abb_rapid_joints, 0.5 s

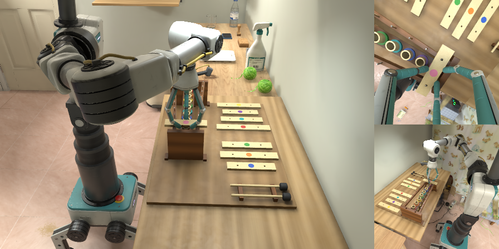R joints 122 58 -106 123 -76 85 -26, 407 -175 143, 0 3 -100, -1 -100 -3, 37, tips 0 -28 199, 20 12 199, -20 12 198. Torso joints 252. Base. Camera 433 -977 699, -2 82 -57, 100 3 0
MoveAbsJ [121.8,57.8,-106.5,123.1,-76.5,85.4,-26.4], vmax, fine, tool0;
g_MoveTo 36.9;
Set_thumb [0.0,-28.4,198.9];
Set_index [19.7,11.9,198.6];
Set_middle [-20.0,12.0,198.3];
Set_torso [252.5];
Set_base [0.0,0.0,0.0];

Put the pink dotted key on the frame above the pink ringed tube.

MoveAbsJ [122.1,57.7,-106.2,123.0,-76.1,85.7,-26.3], vmax, fine, tool0;
g_MoveTo 39.6;
Set_thumb [0.0,-29.6,198.9];
Set_index [21.6,12.9,198.5];
Set_middle [-21.0,13.0,198.2];
Set_base [-0.1,0.1,0.0];
